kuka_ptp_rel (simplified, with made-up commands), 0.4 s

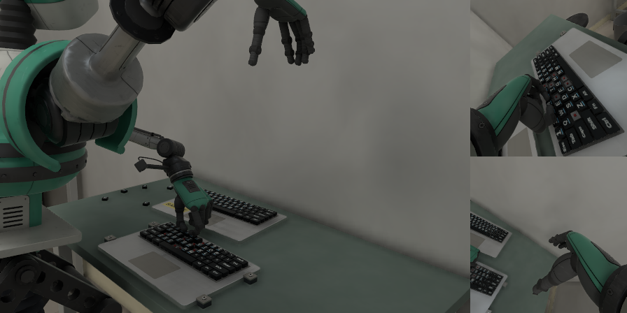R joints 10 123 29 115 113 -72 39, 418 -264 454, 0 0 -100, 100 0 0, 96, tips 15 -12 123, 21 106 124, 4 106 125, -13 107 122, -28 104 102. L joints 71 33 -91 101 88 -46 -30, 383 -42 17, -6 -2 -100, 1 100 -2, 4, tips 18 -32 107, 18 -59 108, 6 -43 70, -10 -40 62, -22 -40 56. Torso joints 269. Base. Camera -252 -855 500, 67 69 -26, 72 -69 2

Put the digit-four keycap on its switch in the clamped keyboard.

R: PTP_REL {A1 -0.06, A2 0.01, A3 -0.01, A4 -0.06, A5 0.00, A6 0.03, A7 -0.04}
L: PTP_REL {A1 -0.12, A2 -0.14, A3 -0.01, A4 -0.28, A5 0.03, A6 0.05, A7 -0.19}
L: GRIP(5.8)
L: SET_thumb({thumb_x 0.5, thumb_y 3.3, thumb_z 1.1})
L: SET_index({index_x -0.3, index_y -4.4, index_z 1.4})
